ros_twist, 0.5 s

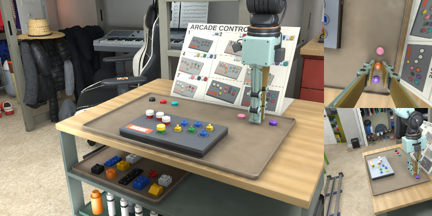R 956 -12 31, 0 0 -100, 100 -1 0, 23. Camera 35 -286 418, 77 53 -36, 55 -83 -4

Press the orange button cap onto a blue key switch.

twist: {linear: {x: -0.061, y: 0.052, z: 0.108}, angular: {x: 0.00, y: 0.00, z: 0.00}}
gripper: {position: 0.000}
